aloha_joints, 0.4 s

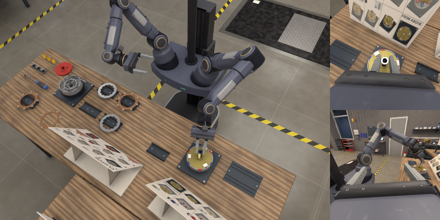R joints 24 19 25 109 53 88 53, 344 -58 283, -31 95 -7, 94 32 9, 110. L joints 55 28 55 99 94 -40 61, 579 403 143, 64 25 -73, 36 -93 0, 23. Torso joints 524. Base. Camera 1069 614 1329, -42 -35 -84, -55 83 -7
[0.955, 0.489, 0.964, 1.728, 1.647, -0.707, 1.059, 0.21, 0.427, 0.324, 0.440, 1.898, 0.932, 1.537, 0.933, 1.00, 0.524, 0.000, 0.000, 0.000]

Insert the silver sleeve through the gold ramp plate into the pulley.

[0.951, 0.497, 0.953, 1.734, 1.626, -0.700, 1.078, 0.14, 0.427, 0.324, 0.440, 1.899, 0.931, 1.537, 0.933, 1.00, 0.525, 0.000, 0.000, 0.000]
